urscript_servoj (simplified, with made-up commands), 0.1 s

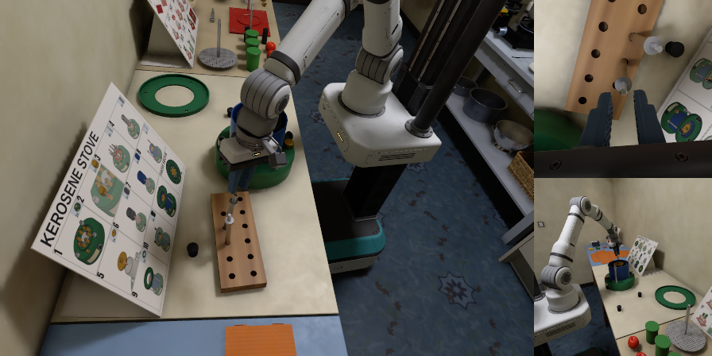R joints -38 34 89 -3 47 108, 560 378 163, 16 8 -98, 91 36 18, 20. Torso joints 474. Base. Camera 683 846 722, -25 -63 -73, -96 23 13
servoj([-0.6609, 0.5986, 1.5521, -0.0527, 0.8125, 1.8850])
rq_move(209)
set_torso([0.474])
set_base([0.000, 0.000, 0.0000])

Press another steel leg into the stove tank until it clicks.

servoj([-0.6600, 0.6268, 1.5564, -0.0544, 0.7799, 1.8866])
